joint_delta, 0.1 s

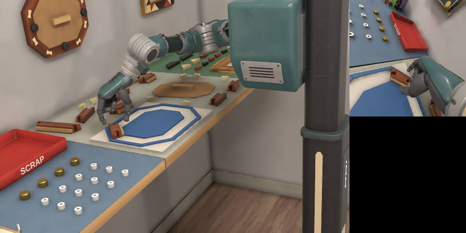R joints 68 19 -78 108 45 -71 44, 482 139 53, 2 2 -100, 72 69 3, 31, tips 15 15 125, 15 79 125, 6 43 74, -10 40 66, -21 39 60. Torso joints 677. Base. Camera -379 1159 577, 50 -78 -38, -86 -50 -9

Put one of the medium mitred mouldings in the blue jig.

R503539509516474469566501t500500500i500500500m500500500r500500499l500500500 T499 B500500500
